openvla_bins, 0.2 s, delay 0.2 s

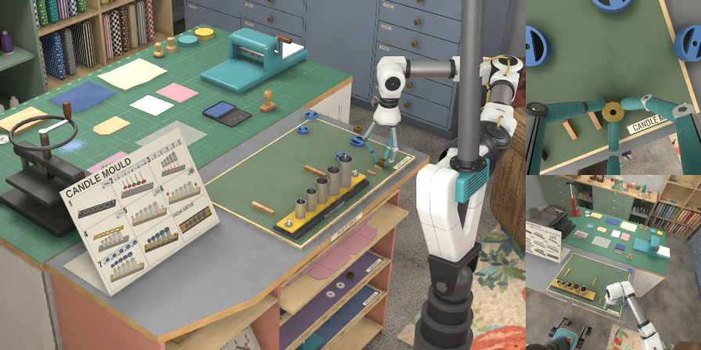R 385 -48 2597, -1 84 55, 100 5 -6, 23, tips 0 -18 199, 15 9 199, -16 10 199. Base. Camera 2275, 1 -83 -55

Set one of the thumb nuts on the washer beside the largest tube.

115 122 108 130 119 122 13 128 128 128 128 128 128 128 128 128 128 128 128
